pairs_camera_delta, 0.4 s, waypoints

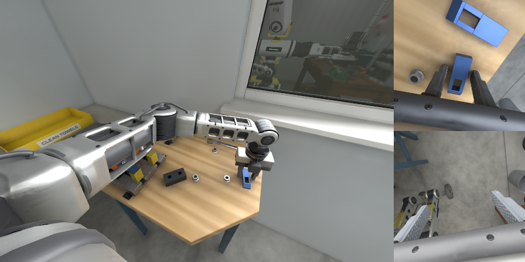R 477 235 106, 0 79 62, 87 31 -39, 110. L 189 169 502, 0 79 62, 98 13 -16, 42. Base. Camera 456, 0 -79 -61

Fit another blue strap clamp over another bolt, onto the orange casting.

L: position x=+0 y=+0 z=+0 grip=-41 | base forward=+0 left=+0 turn_left=+0.0
